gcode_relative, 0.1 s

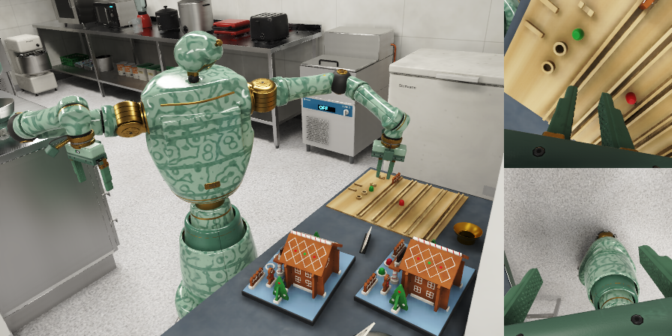R 360 -361 322, 0 0 -100, -76 -65 0, 110. L 354 594 109, -5 -13 -99, 57 81 -13, 25. Base. Camera 1494 -182 871, -86 22 -47, 29 95 -9

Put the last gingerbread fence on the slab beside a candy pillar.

T2 G91 G1 X-13.4 Y18.7 Z-2.6 A0.7 B-0.8 C-3.8 S25.4
